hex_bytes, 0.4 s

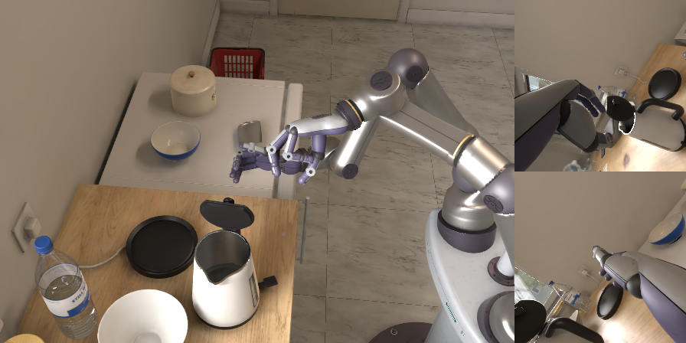R -18 1056 953, -55 -5 -84, -84 0 55, 0, tips 71 105 87, 27 98 126, 5 102 134, -16 96 127. L 68 867 800, -34 75 -57, 93 35 -9, 42, tips 16 -23 137, 25 -81 138, 5 -81 138, -11 -30 88. Camera 2115, 0 73 68, 100 0 0

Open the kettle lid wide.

done
